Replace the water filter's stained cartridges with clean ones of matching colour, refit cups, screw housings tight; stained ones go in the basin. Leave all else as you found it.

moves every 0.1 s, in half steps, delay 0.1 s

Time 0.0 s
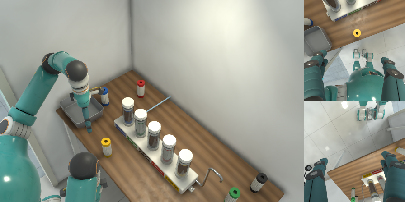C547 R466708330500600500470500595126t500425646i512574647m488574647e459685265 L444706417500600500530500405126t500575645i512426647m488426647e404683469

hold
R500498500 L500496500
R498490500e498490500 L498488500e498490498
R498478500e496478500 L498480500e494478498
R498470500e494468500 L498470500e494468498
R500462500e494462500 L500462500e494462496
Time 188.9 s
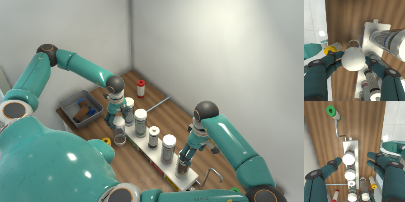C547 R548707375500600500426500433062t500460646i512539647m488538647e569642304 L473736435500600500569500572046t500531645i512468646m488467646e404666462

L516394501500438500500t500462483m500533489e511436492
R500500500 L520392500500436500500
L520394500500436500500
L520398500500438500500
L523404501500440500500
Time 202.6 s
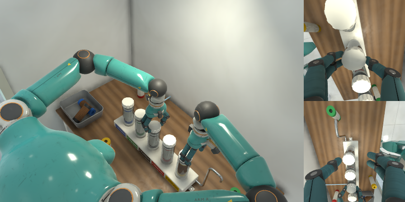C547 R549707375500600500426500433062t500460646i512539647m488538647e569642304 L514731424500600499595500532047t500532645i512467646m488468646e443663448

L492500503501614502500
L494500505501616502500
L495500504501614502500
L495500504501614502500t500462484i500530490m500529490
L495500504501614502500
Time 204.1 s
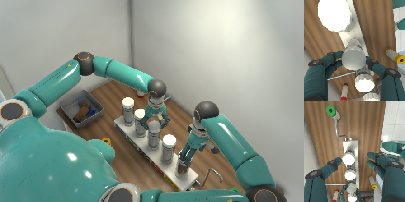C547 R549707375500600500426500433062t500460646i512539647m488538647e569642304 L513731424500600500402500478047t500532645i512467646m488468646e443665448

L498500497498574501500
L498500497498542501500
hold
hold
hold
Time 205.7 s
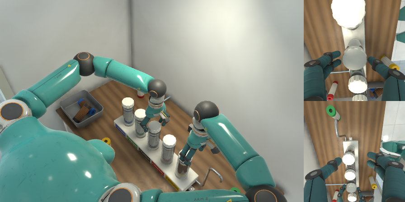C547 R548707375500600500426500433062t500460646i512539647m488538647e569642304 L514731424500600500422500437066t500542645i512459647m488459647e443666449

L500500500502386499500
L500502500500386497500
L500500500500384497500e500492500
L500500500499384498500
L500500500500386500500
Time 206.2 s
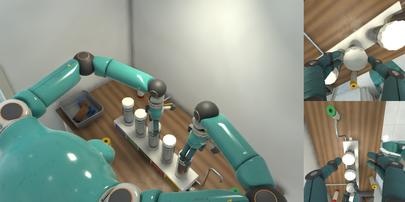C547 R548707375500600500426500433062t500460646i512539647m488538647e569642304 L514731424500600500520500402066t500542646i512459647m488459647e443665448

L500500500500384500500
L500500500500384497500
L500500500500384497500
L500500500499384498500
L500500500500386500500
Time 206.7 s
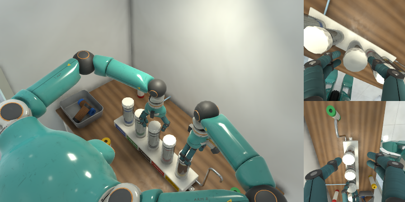C547 R548707375500600500426500433062t500460646i512539647m488538647e569642304 L514731424500600500596500472066t500542646i512459647m488459647e443664448

L500500500502386499500
L500500500502386499500
L500500500499384498500e500488497
L500500500499384498500
L501498502500384497500
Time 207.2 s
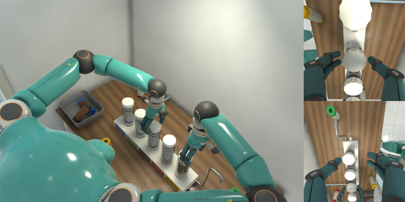C547 R548707375500600500426500433062t500460646i512539647m488538647e569642304 L514731424500600500569500572066t500542646i512459647m488459647e443662448

L500502500500384500500
L500500500500386500500
L500498500500386497500
L500498500500388497500
L500500500500404500500
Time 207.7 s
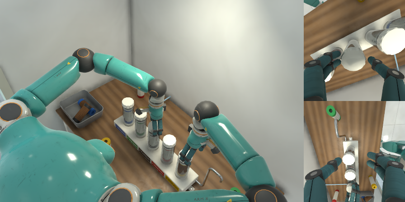C547 R548707375500600500426500433062t500460646i512539647m488538647e569642304 L514731424500600500468500595066t500542646i512459647m488459647e443660448

L500502500500426500500
L500500500500458500500
hold
hold
hold
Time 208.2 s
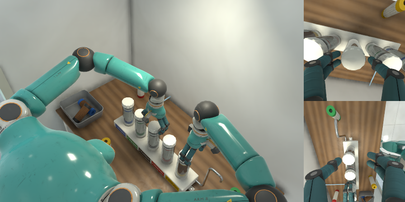C547 R548707375500600500426500433062t500460646i512539647m488538647e569642304 L514731424500600500422500563066t500542646i512459647m488459647e443659447

Lt500492500i500508500m500508500
L500502500499502498500t500488500i500512500m500512500
L500502500499504498500t500488500i500512500m500512500
L500500500500506500500t500490498i500508499m500508499
L498500501500512500500t500475491i500519495m500518495
L498500501500522500500t500461481i500532489m500530489
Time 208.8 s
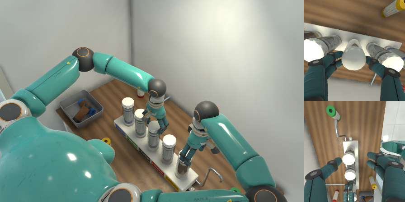C547 R548707375500600500426500433062t500460646i512539647m488538647e569642304 L514731424501600500424501565050t500534646i512466647m488467647e443659448

L498500501500542500500t500460481i500533489m500532489
L500500500501564502500t500460481i500536488m500534488
L499500498501586502500t500461482i500535488
L497500500501604502500t500462483m500533489
L497500500501612502500i500534489
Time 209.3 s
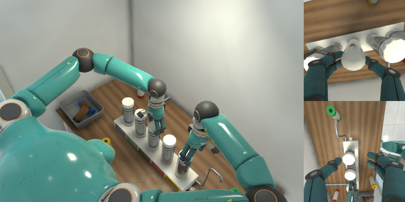C547 R549707375500600500426500433062t500460646i512539647m488538647e569642304 L514731424501600499464501593047t500531645i512467646m488468646e443661448

L497500500502616503500t500463483i500533489m500532489
L496500501502616503500t500463484m500532490
L496500501501614502500
L494500502501614502500
L494500502501614502500
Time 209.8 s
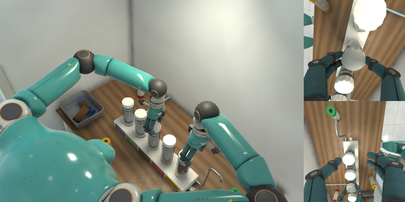C547 R549707375500600500426500433062t500460646i512539647m488538647e569642304 L514732424500600499565501576047t500531645i512467646m488468646e443663448

L495500504502614503500
L494500505501614502500
L494500505501616502500
L495500506501616502500
L496500508501614502500i500531490m500530490
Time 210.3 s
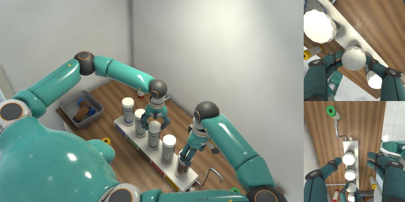C547 R549707375500600500426500433062t500460646i512539647m488538647e569642304 L514732423500600499598500478047t500532645i512468646m488469646e443664448

L498500507501612502500
L498500507501614502500
L498500507501614502500
L499500508501614502500
L500500507501614502500
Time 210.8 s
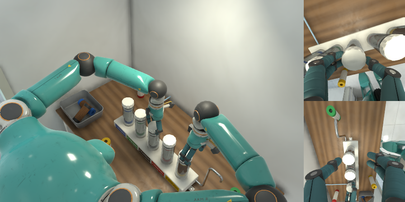C547 R548707375500600500426500433062t500460646i512539647m488538647e569642304 L514732423500600499527500404047t500532645i512467647m488469646e443665448

L500500507503614500500
L500500507502614499500
L501500504500614500500
L501500504501614502500
L501500504501614502500
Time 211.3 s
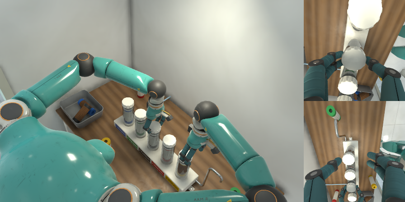C547 R548707375500600500426500433062t500460646i512539647m488538647e569642304 L513732424500600500427500431047t500532645i512467647m488468646e443666448

L502500503500610500500
L501500502500594500500
L501500502500574500500
L501500502501542502500
hold
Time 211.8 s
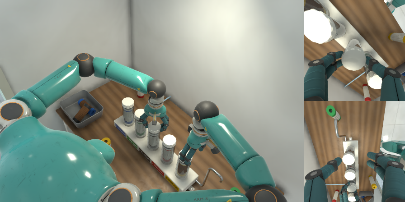C547 R548707375500600500426500433062t500460646i512539647m488538647e569642304 L514732424501600500401501517047t500532645i512467646m488468646e442667449

L500500500500502500500
hold
Lt500471490i500524493m500523493
L500500500500498500500t500490498i500509499m500508499
L500500500500496500500t500501500i500499500m500499500
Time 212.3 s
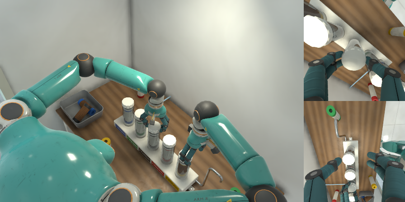C547 R548707375500600500426500433062t500460646i512539647m488538647e569642304 L514732424501600500403501523047t500532645i512467646m488468646e442667449

L500500500500492500500t500502500i500498500m500498500
L497500500501486502500t500503500i500497500m500497500
L499500498500462500500t500503500i500496500m500496500e502492499
L500502500500436500500t500507500i500493500m500493500
L500500500502414499500i500495500
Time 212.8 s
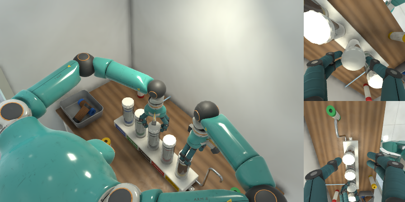C547 R548707375500600500426500433062t500460646i512539647m488538647e569642304 L513732424500600500400500507055t500536645i512464647m488464647e443666449

L500500500502402499500m500496500
L500498500499394498500
L500500500499392498500
L500500500500394497500
L500500500502394499500
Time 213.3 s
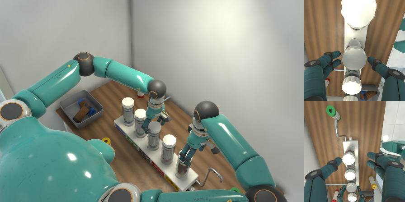C547 R548707375500600500426500433062t500460646i512539647m488538647e569642304 L513732424500600500434500425065t500541645i512459647m488459647e443666448

L500500500500392500500
L500500500499392498500
L500500500500394497500
L500500500502396499500
L500500500500410500500
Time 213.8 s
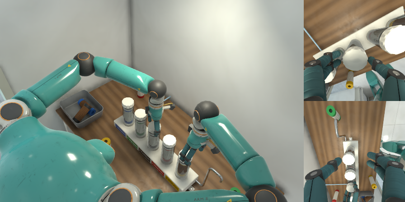C547 R548707375500600500426500433062t500460646i512539647m488538647e569642304 L513732424500600500528500404065t500541645i512459647m488459647e443665448

L500500500499432498500
L500500500500462500500
hold
L500500500500498500500
hold
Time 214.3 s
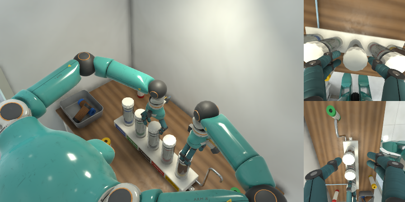C547 R548707375500600500426500433062t500460646i512539647m488538647e569642304 L513732424499600500573501431065t500541645i512459647m488459647e443665448

hold
L500498500502502499500t500496500i500504500m500504500
L502498499500504497500t500488500i500512500m500512500
L503498498
L503500498500506500500t500496500i500503500m500503500
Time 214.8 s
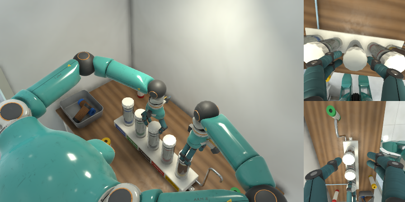C547 R548707375500600500426500433062t500460646i512539647m488538647e569642304 L514732424501600500572500430054t500536645i512465647m488465647e443665448

L501500502500512500500t500484496i500510497m500510497
L500500500500522500500t500468488i500523493m500523493
L500500500500542500500t500457479i500533488m500533488
L500498500501562502500t500458480i500531489
L498498501501576502500t500456479i500535487m500536487
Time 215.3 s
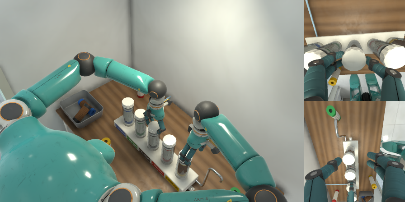C547 R548707375500600500426500433062t500460646i512539647m488538647e569642304 L514732424501600500552500414047t500532644i512468646m488468646e443665448

L500498503500586500500t500458480i500535488
L500498503498590501500i500534488m500535488
L500498503500590503500t500459481m500534488
L501498502501590502500
L501498502500588500500t500459482i500532489m500533489
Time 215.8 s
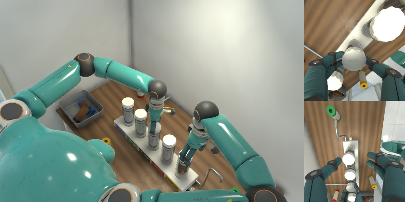C547 R548707375500600500426500433062t500460646i512539647m488538647e569642304 L514732424500600500473500404046t500532644i512469646m488468646e443666448

L501498502498578501500
L501498502498566501500t500460482
L501498502500554500500
L501498502500542500500m500532489
L501498502500532500500
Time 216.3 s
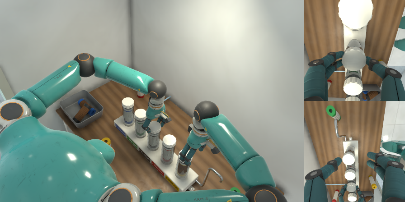C547 R548707375500600500426500433062t500460646i512539647m488538647e569642304 L514732424500600500421500438046t500532644i512469646m488468646e443667448

L501498502500522500500
L503498500500516500500
L500500500500500500500
hold
hold
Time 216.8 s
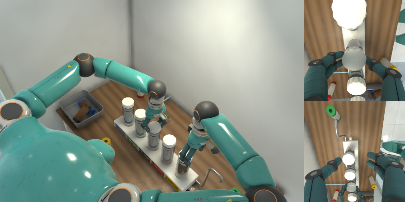C547 R548707375500600500426500433062t500460646i512539647m488538647e569642304 L514732424500600500418500443046t500532644i512468646m488469646e443667448

hold
hold
R500500500500502500500t500499500i500501500m500501500 Lt500462484i500531490m500531490
R500502503500512500500t500494500i500506500m500506500 Lt500480495i500516497m500515497
R499506508500524500500 L500500500500504500500t500501500i500500501m500500501
R497512517500548500500 Lt500502500i500499500m500499500
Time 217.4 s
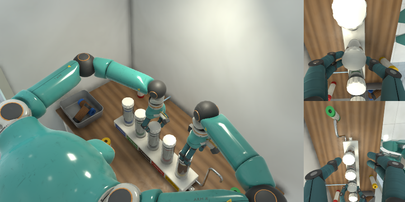C547 R548707375500600500423500436064t500459646i512540647m488540647e569642304 L514732424500600500417500444047t500532644i512468646m488469646e443667448

R495518524500570500500 L500500500500502500500t500503500i500498500m500497500
R496520528500584500500 L500500500t500503500i500497500m500497500
R495522531500594500500e501500534 L500496500500500500500t500508501i500491500m500491500
R494524532500598500500e499496536 L500486500t500509501m500491500
R493522530500596500500 L497472500500494500500t500506501m500493500
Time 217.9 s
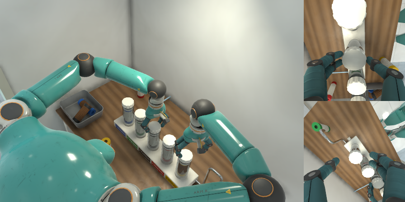C547 R547712381500600499400500497073t500454646i512544647m488544647e570642312 L514732424501600500417500444057t500538645i512464647m488464647e443666448

R493520530503590500500 L493464498500466500500t500503500
R495518526503580500500 L489460498500434500500
R497514517500558500500 L483462497500410500500
R497508510500536500500 L479466498499398498500
R498504504500516500500 L473470497499392498500
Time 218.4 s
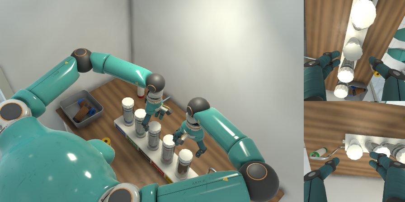C547 R546717389500600500426500567073t500454646i512544647m488544647e570643320 L511722423500600500449500414070t500544645i512457647m488457647e441661449

R498502501500504500500 L469474495500390500500
L469476495500392500500
L468478497500392500500e473472507
L465478496499390498500
L466476495499390498500
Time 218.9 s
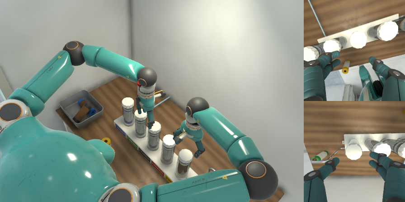C547 R546718389500600500431500573073t500454646i512544647m488544647e569643321 L503715423500600500547500412070t500544645i512457647m488457647e434655452

L466478495500392500500
L468478497500392500500
L468478497500390500500
L468476497500392500500e471466501
L469478495499398498500e473466500
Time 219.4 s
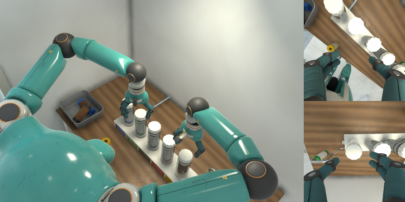C547 R546718389500600500431500573073t500454646i512544647m488544647e569643321 L494709422500600500600500495070t500544645i512457647m488457647e426648454

L472480496499406498500e474470499
L479488498500432500500
L487490500500458500500
L496496501498480501500
hold
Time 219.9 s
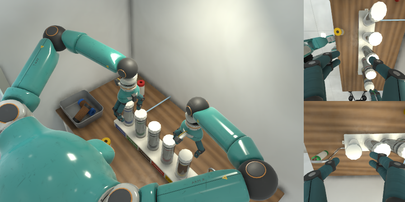C547 R546717389500600500431500573073t500454646i512544647m488544647e569643320 L487704421500600500577499563070t500544645i512457647m488457647e420641454

L500502500500500500500
hold
L500500500
R500502500
R502512499500502500500
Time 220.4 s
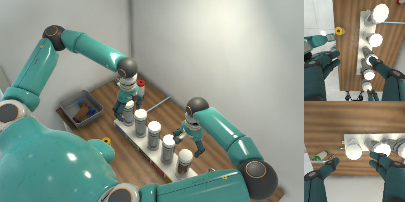C547 R546717389500600500431500573073t500454646i512544647m488544647e569643321 L487704421500600500576500565070t500544645i512457647m488457647e420641454

R502526499500504500500
R502546499500508500500
R502560496500510500500
R500554497500508500500
R500536500501506502500e500508507
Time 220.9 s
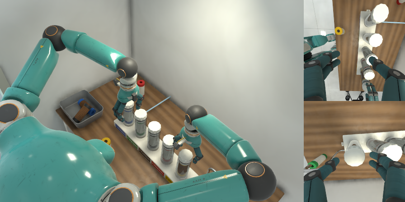C547 R546728389500600500436500577073t500454646i512544647m488544647e570647322 L487704421500600500576500565070t500544645i512457647m488457647e420641454

R500516500e500500503
hold
hold
hold
R500500500499500498500t500504500i500496500m500496500
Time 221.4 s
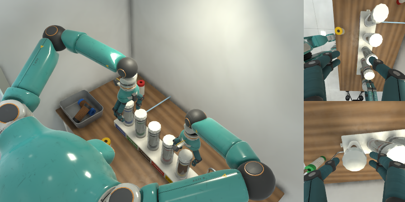C547 R546732389500600500437499578073t500454646i512544647m488544647e571648323 L487704421500600500576500565070t500544645i512457647m488457647e420641454

R500502500499498498500t500511500i500488500m500488500
Rt500511500i500488500
R503500500500498500500t500512500i500488500m500488500
R503500500500496500500t500505499i500496499m500496499
R500500500500496500500t500520495i500485497m500486497
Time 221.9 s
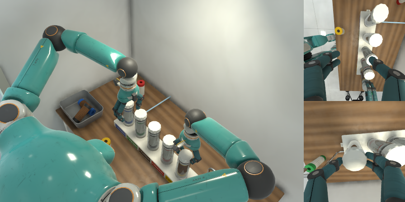C547 R546732389500600500436500577051t500465646i512534647m488533647e571648323 L487704421500600500576500565070t500544645i512457647m488457647e420641454

R500500500500494500500t500536485i500472491m500473491
R500500500500492500500t500544478i500463487m500465487
R500500500500488500500t500542479i500464487m500467488
R500498500500482500500t500542480i500463487m500466488
R500498500500474500500t500541481
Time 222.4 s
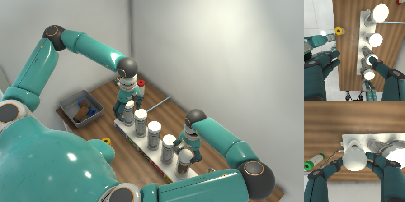C547 R546732389500600500430500572047t500468645i512533646m488531646e571649323 L487704421500600500576500565070t500544645i512457647m488457647e420641454

R500498500499462498500t500540481i500464487m500467488
R499498498499446498500
R499498498500430500500t500539482i500465488m500467489
R499498498500410500500m500468489
R499498498500394497500e500498500
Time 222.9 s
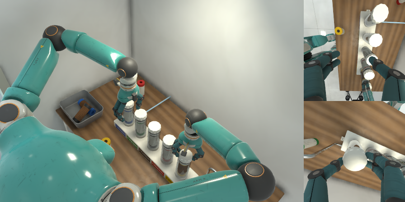C547 R546732389500600500405500530047t500468645i512533646m488531646e571650322 L487704421500600500576500565070t500544645i512457647m488457647e420641454

R500498497500388497500t500539483
R500496497499388498500
R502496496499388498500
R502496496500390497500e499498496
R504496495500388497500
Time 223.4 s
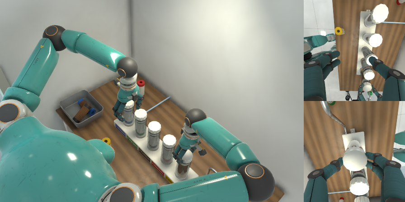C547 R546732389499600500426499432047t500468645i512533646m488531646e571651322 L487704421500600500576500565070t500544645i512457647m488457647e420641454

R505496496500388497500
R505496496502390499500
R508496497502388499500e502498493
R508496497503388498500e501496494
R509496498503390498500t500539483i500467489m500469490e501500494
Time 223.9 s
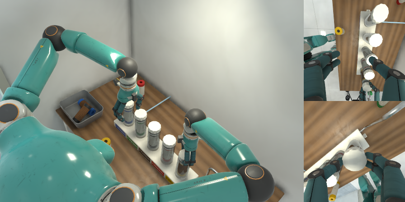C547 R545732389499600499523500403047t500468645i512533646m488531646e571652322 L487704421500600500576500565070t500544645i512457647m488457647e420641454

R507496500502390499500e501502494 L502498499
R508496501502388499500
R508496501502388499500t500538483i500468489m500471490
R507496502503388500500
R507494502503388500500e501498494
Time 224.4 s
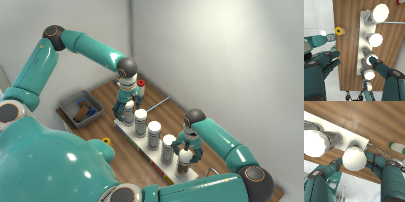C547 R545731388500600499596500472047t500467645i512532646m488530646e572653322 L487704421500600500576500565070t500544645i512457647m488457647e420641454

R505494504503388500500t500537484i500469490m500472491
R505494504502388499500
R505494504502390499500
R504494505501390502500e499498498
R504494505501388502500
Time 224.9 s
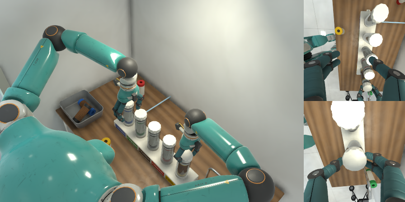C547 R546731388500600499572500569047t500467645i512532646m488530646e572654321 L487704421500600500576500565070t500544645i512457647m488457647e420641454

R502494503502388499500
R501494504502392499500
R500494503500408500500
R500494503500428500500e500494503
R501494502500458500500
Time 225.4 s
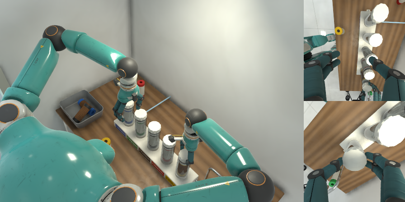C547 R546731389500600500485500599047t500468645i512532646m488530646e572656321 L487704421500600500576500565070t500544645i512457647m488457647e420641454

hold
hold
hold
R500496500500502500500t500529490i500476493m500478494
R500498500500504500500t500510498i500492499m500492499
R500498500500508500500t500499500i500501500m500501500
